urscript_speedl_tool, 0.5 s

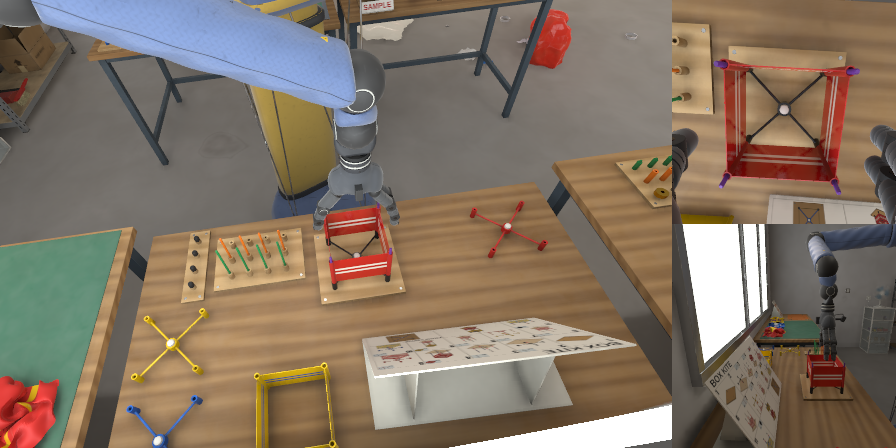R 3 663 508, -1 100 1, 99 1 12, 152, tips 0 -89 176, 15 88 178, -15 87 178. Base. Camera 869, -5 80 60, 100 7 0

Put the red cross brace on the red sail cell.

speedl(in_tool([0.014, 0.183, 0.002, 0.00, 0.00, 0.00]), a=5)
rq_move(58)
set_thumb([0.000, 0.034, 0.000])
set_index([0.000, -0.041, 0.001])
set_middle([0.000, -0.047, 0.001])
set_base([0.000, 0.000, 0.000])
